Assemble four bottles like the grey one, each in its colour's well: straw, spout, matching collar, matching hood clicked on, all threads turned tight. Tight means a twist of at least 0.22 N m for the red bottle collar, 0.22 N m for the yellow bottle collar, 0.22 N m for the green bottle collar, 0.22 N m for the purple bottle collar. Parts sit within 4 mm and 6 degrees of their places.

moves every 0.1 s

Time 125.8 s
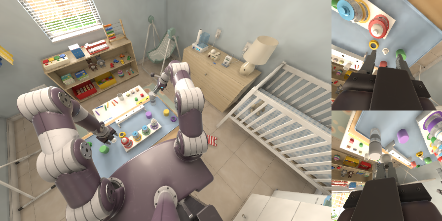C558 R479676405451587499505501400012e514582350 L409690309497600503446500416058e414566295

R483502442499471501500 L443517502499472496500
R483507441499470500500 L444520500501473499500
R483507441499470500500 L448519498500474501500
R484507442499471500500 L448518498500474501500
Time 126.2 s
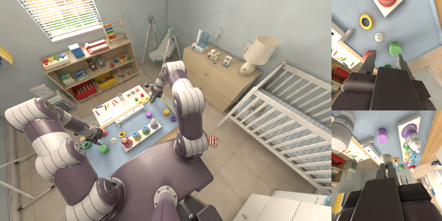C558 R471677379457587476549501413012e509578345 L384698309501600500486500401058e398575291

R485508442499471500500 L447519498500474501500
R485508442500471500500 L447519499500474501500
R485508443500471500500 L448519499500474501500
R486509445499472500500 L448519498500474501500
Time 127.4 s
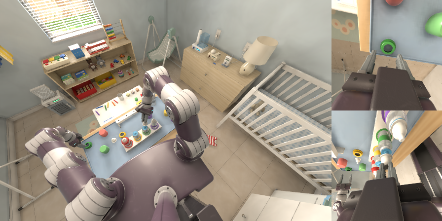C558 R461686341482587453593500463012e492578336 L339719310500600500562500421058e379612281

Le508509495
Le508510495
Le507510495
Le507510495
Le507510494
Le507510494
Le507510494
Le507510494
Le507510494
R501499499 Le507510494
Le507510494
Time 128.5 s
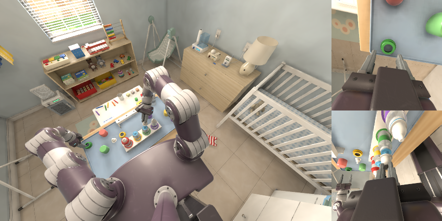C558 R462686341482587453593500463012e492578336 L339719310500600500561500421058e379612281

Le507510494
Le507510494
Le507510494
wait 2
R498504491 L501507499
R496509485 L502515499
R496515487 L503522498500499500500
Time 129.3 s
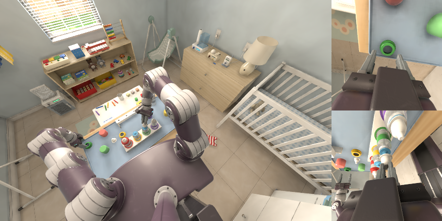C558 R461688338482587453593500463012e491579335 L340722310500600500561500421058e379615281

R497518493 L503525498
R499517497 L502522499
R500513499 L501517500
R500507500 L500508500
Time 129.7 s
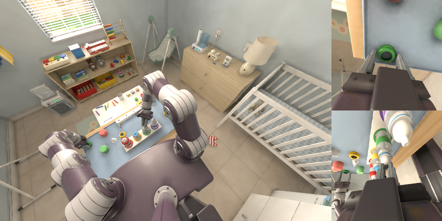C558 R460695336482586453593500463012e489584336 L341730310500600500562500422058e380625281

hold
L499500499
hold
hold
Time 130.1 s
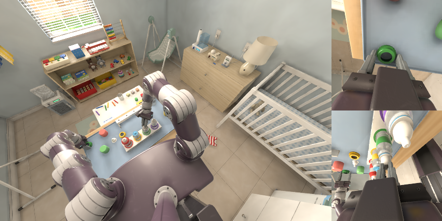C558 R460695337482586453593500463012e489584337 L341732310500600500562500422058e380626281

L500500500500500500491
hold
hold
hold
hold
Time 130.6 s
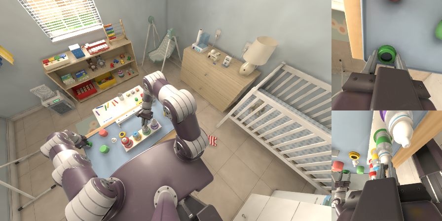C558 R460695337482586453593500463012e489584337 L341732310500600500562500422049e380626281

L500502500
L500504500
hold
L499501500
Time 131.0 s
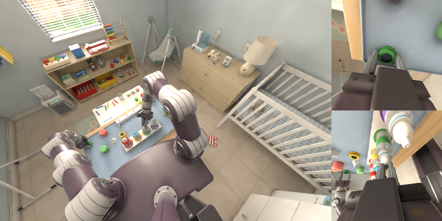C558 R460695337482586453593500463012e489584337 L341733310500600500562500422049e381627281

L499501500500500500460
L499501500500500500460
L500501500500500500490
L500501500501500500490
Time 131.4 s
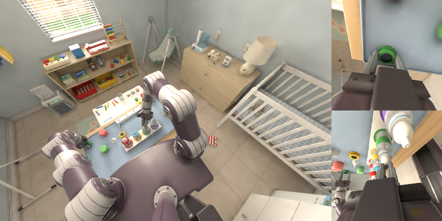C558 R460695337482586453593500463012e489584337 L341733310500600500562500422047e381627281

L500501500500500500490
hold
hold
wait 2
R500500500500500500500
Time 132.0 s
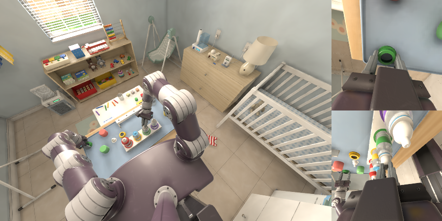C558 R460695337482586453593500463012e489584337 L341733310500600500562500422047e381627281

hold
hold
hold
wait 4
R500500500500500500514 L502491501501497500500
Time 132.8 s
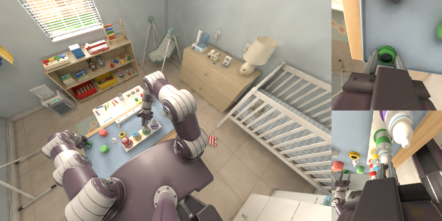C558 R460695337481586453593500463012e489584336 L341732310500600500562500422047e381627281

L507481502501492500500
L518474504500481500500
R500498499 L530472506500470499500
R501490499501499500500 L539472509500464499500
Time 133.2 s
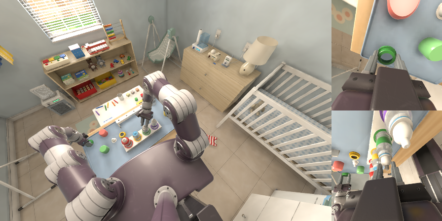C558 R461695337482586453593500464026e490584336 L350722312499600501584501446047e381611285

R504482501502496499532 L543475510500461499500
R515479506504485499500 L545478509500461499500
R526481511506472499500 L547480509501460499500
R534487516508465499500 L548482510501460498500
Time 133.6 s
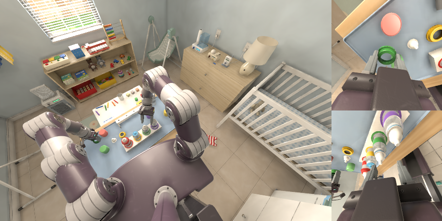C558 R466687340492589455599501484058e491577335 L366714315499600500600501493047e389594292

R539493519508462499500 L548482511501460498500
R541500521508461500500 L548483511500461499500
R540503522509461501500 L547483510500461499500
R539506522509461503500 L548483510501460498500
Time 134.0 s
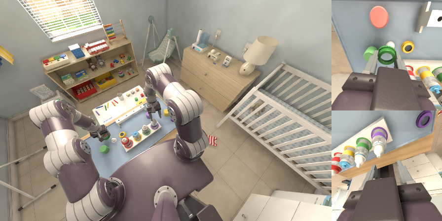C558 R485687349514594470590501544058e494574334 L389705320499600500584501554047e401584298

R538507522508461504500 L548483510501461498500
R538509522507461504500 L548483510501461499500
R536510522507461505500 L548483510500460499500
R535513521505461506500 L548483510500460498500
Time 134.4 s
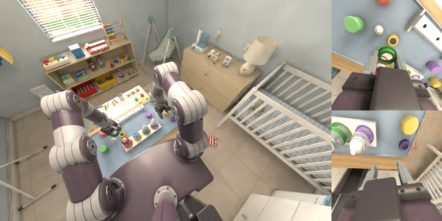C558 R500691359518598488553501585058e501573335 L408698324499600500541500591047e415576302

R534515522505461507500 L548483511500460498500
R532518519504461507500 L548483511501461499500
R529521518503461508500 L548483510501461499500
R525526516501461508500 L548483510501461499500
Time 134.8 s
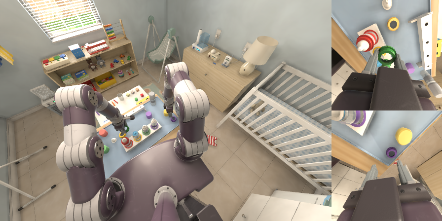C558 R513699367510600499499501600058e511576340 L428691328499600500485499599047e430569304

R521531513500462508500 L548483510500461498500
R516536510500465507500 L548484511500460498500
R511538507499471506500 L548486511500460499500
R506535504500482503500 L547490510500462499500
